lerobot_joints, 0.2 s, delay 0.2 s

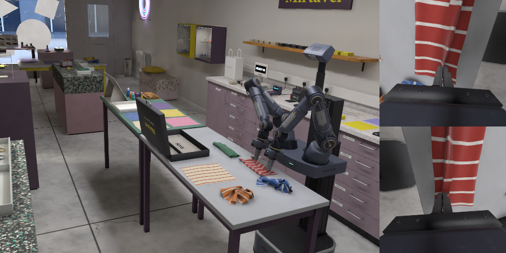R joints 3 39 34 132 -84 45 9, 353 -82 874, 26 1 -97, 97 0 26, 2. L joints -19 34 4 128 -70 28 -5, 381 92 874, 26 0 -97, -97 0 -26, 2. Torso joints 518. Base. Camera 1736 1720 1774, -42 -86 -30, -90 43 4
{"right_j1.pos": 2.8, "right_j2.pos": 39.1, "right_j3.pos": 34.3, "right_j4.pos": 132.3, "right_j5.pos": -83.8, "right_j6.pos": 44.9, "right_j7.pos": 9.4, "right_grip.pos": 2, "left_j1.pos": -18.9, "left_j2.pos": 34.1, "left_j3.pos": 4.3, "left_j4.pos": 128.3, "left_j5.pos": -69.9, "left_j6.pos": 27.9, "left_j7.pos": -4.6, "left_grip.pos": 2, "t1.pos": 518.0, "forward.pos": 0.0, "left.pos": 0.0, "turn_left.pos": 0.0}

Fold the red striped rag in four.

{"right_j1.pos": 3.8, "right_j2.pos": 39.4, "right_j3.pos": 35.1, "right_j4.pos": 130.3, "right_j5.pos": -78.8, "right_j6.pos": 45.9, "right_j7.pos": 4.0, "right_grip.pos": 38, "left_j1.pos": -15.9, "left_j2.pos": 34.2, "left_j3.pos": 7.1, "left_j4.pos": 126.3, "left_j5.pos": -63.5, "left_j6.pos": 30.5, "left_j7.pos": -11.4, "left_grip.pos": 38, "t1.pos": 518.0, "forward.pos": 0.0, "left.pos": -0.1, "turn_left.pos": 0.0}
